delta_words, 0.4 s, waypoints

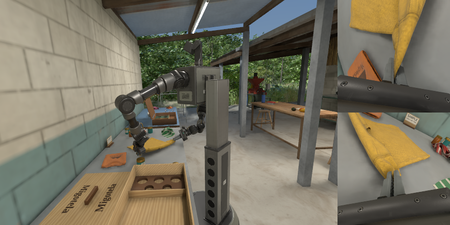R 26 559 1487, -91 41 -4, -27 -53 81, 4. L -278 555 1192, -27 81 52, 58 57 -58, 3. Base. Camera 602, -1 19 98, 100 5 0

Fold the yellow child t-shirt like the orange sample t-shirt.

R right 5 down 22 near 2 tipnear 4 cw 2 tipright 2 close 4 L right 2 down 22 near 4 tipaway 0 close 3 B500500500
